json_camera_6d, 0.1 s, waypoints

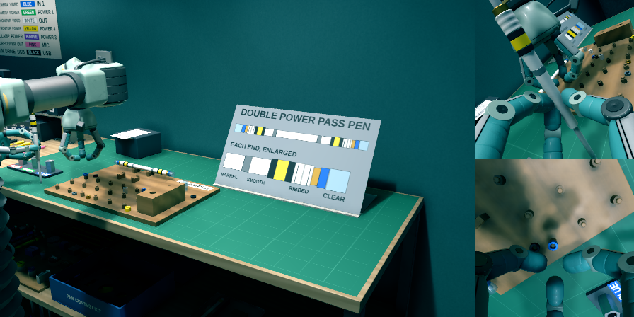R -439 3 1281, 0 96 29, -99 -5 15, 19, tips 0 -17 133, 15 9 132, -15 9 132. L -569 -34 1268, 100 1 2, 2 28 -96, 5, tips 0 16 147, 6 -5 144, -5 -6 143. Base. Camera 446, 0 -96 -29
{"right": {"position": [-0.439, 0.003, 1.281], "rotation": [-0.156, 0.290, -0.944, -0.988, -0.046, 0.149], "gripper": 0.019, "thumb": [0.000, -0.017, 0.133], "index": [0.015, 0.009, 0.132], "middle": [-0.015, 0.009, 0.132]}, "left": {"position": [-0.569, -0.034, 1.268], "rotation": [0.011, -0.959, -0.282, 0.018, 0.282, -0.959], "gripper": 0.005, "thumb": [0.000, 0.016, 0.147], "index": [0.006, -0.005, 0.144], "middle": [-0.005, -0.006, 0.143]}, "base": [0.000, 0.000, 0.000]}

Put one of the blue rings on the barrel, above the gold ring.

{"right": {"position": [-0.435, 0.032, 1.290], "rotation": [-0.146, 0.296, -0.944, -0.989, -0.042, 0.140], "gripper": 0.019, "thumb": [0.000, -0.017, 0.133], "index": [0.015, 0.009, 0.133], "middle": [-0.016, 0.008, 0.133]}, "left": {"position": [-0.569, -0.031, 1.269], "rotation": [0.023, -0.956, -0.294, 0.019, 0.294, -0.956], "gripper": 0.000, "thumb": [0.002, -0.006, 0.135], "index": [-0.006, 0.007, 0.135], "middle": [0.003, 0.006, 0.135]}, "base": [0.000, 0.000, 0.000]}
